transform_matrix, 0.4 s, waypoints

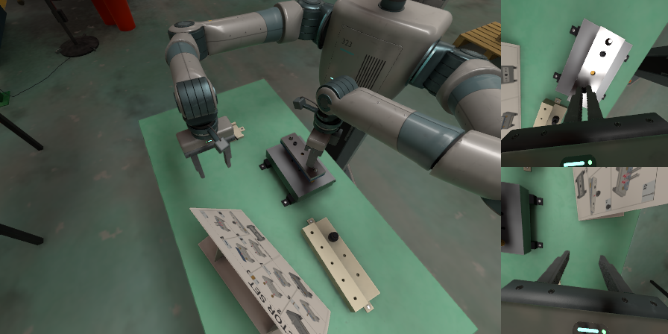R 658 -129 184, 0 0 -100, 93 -36 0, 72. L 422 63 147, 0 0 -100, -98 -22 0, 10. Base. Camera 843 190 741, -39 -37 -84, -67 74 -1
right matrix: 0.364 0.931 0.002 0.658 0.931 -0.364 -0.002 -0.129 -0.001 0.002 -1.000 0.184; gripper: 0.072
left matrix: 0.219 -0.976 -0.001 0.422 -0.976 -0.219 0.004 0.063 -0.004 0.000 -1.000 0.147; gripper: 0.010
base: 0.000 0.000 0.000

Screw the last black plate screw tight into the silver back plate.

right matrix: 0.364 0.931 0.002 0.658 0.931 -0.364 -0.001 -0.130 0.000 0.002 -1.000 0.184
left matrix: 0.276 -0.961 0.003 0.423 -0.961 -0.276 -0.004 0.061 0.005 -0.002 -1.000 0.153; gripper: 0.020
